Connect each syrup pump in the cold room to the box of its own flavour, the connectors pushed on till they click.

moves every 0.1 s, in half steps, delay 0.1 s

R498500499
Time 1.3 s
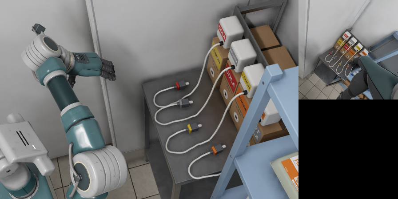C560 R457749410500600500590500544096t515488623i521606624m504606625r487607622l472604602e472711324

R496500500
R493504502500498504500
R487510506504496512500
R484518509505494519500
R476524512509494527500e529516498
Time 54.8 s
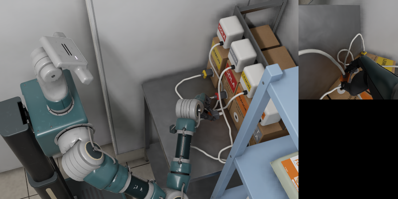C560 R559854436574567495471538588022t517524625i523561626m506561625r490542556l478542551e516834343

hold
hold
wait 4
R496510500498502499500
R493524502
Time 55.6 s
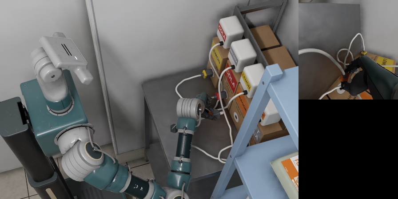C560 R559855436574567495471538588022t517524625i523561626m506561625r490543556l478542551e516834343

R490538503500502500500
R497542503501504498500
R513536505
R532524506
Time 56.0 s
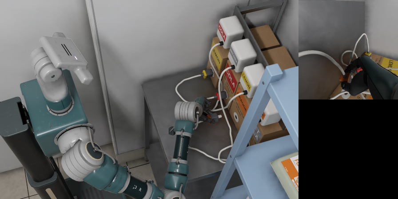C560 R559863437575566493474539588022t517524625i523561626m506561625r490543556l478542551e514837343

R542512503
R540504501
R534494496t502535487i497480493m500485493
R526488495
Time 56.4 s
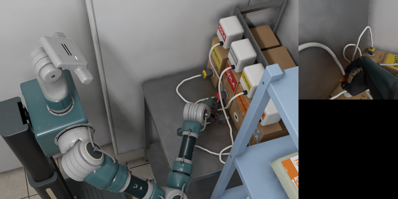C560 R568865437575566493474539588022t517524625i523561626m506561625r490543556l478542551e515837344

R519488495
R513492499
R504496500
hold
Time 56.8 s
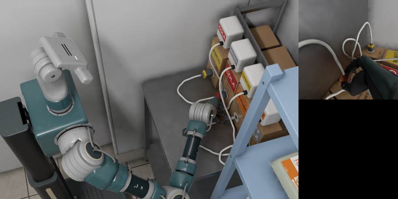C560 R572864436575566493474539588022t517524625i524561626m507561625r490543556l478542551e516835344

hold
R503500503
R510500506
R514500508
R516498508
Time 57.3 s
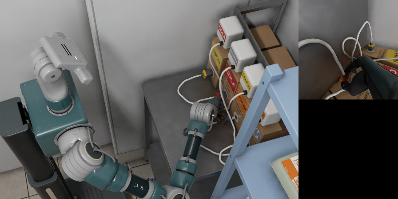C560 R573864436575566493474539588022t517524625i524561626m507561625r490543556l478542551e517834345

R515498506
R515496506
R514498503
hold
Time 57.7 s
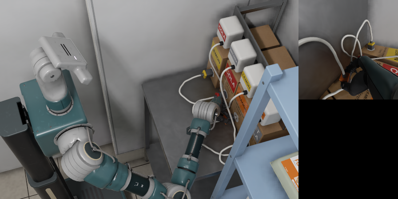C560 R575864438574567493473539588022t518524625i524561627m507561625r490543556l478542551e518834347

hold
hold
R507496498499494502500t503550476i495472487m498477488l500499500
R512494496499486504500t507560462i493465481m497470482
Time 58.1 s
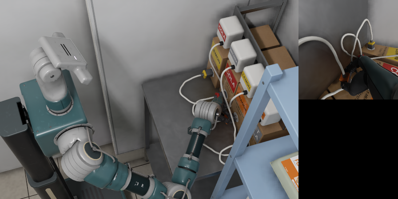C560 R576864438574567493473539588022t518524625i524561627m507561625r490543556l478542551e518834347

R517492496498482506500t507561460i493464480m498470481
R523492496498482506500t506561459m498470481
R526494495499484504500i492463480m498470481
R529494496499488502500
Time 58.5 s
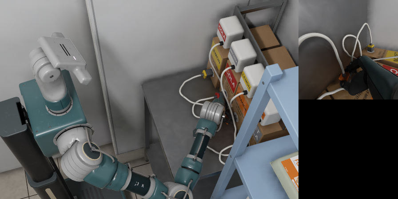C560 R577864437571570501461539584020t522525624i524561627m506559625r490543556l478541551e519831347

R531494497500492500500
R531494497500494500500t502561459i491461479m497469481
R535496499500494500500
R537496497500494500500
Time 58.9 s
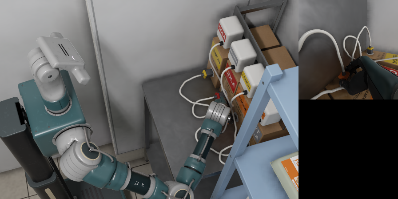C560 R578863437568573506453537580019t525527624i525563627m507559625r490543556l478541551e521829347

R531496497
hold
hold
R519498496
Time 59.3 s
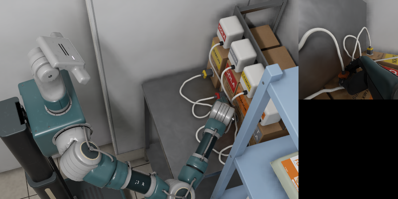C560 R579863438567574508450537578019t528528623i525564628m507559625r490543556l478541551e521828348

R507498498501500498500
R498498499
R490498498500500500500
R490498498
